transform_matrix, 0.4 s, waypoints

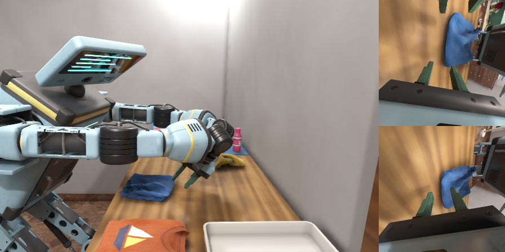R 546 -52 77, -59 14 -80, -81 -16 57, 42. L 555 72 67, -61 -15 -78, -79 11 60, 42. Base. Camera 672 -858 455, -12 97 -22, 99 13 2
right matrix: 0.044 -0.807 -0.589 0.546 -0.977 -0.157 0.142 -0.052 -0.207 0.570 -0.795 0.077; gripper: 0.042
left matrix: 0.008 -0.789 -0.614 0.555 -0.983 0.107 -0.149 0.072 0.183 0.605 -0.775 0.067; gripper: 0.042
base: 0.000 0.000 0.000

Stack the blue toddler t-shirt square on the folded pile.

right matrix: 0.002 -0.788 -0.615 0.554 -0.982 -0.117 0.147 -0.053 -0.188 0.604 -0.775 0.069
left matrix: 0.006 -0.792 -0.611 0.555 -0.984 0.105 -0.147 0.072 0.181 0.602 -0.778 0.067
base: 0.001 0.001 -0.001
